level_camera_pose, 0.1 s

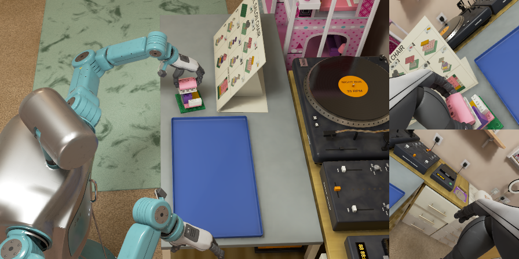R 27 1251 599, 0 100 0, 98 0 -18, 96, tips 15 -12 123, 21 106 124, 4 106 125. L -1 1370 1317, -1 100 3, -97 0 -25, 58, tips 15 -11 124, 21 -83 125, 4 -83 125. Base. Camera 1500, 1 78 63, 100 -2 0
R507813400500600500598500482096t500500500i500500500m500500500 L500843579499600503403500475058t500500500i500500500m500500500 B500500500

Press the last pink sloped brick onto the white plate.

L500845580499600503403500475043t501476497i500516498m500510498
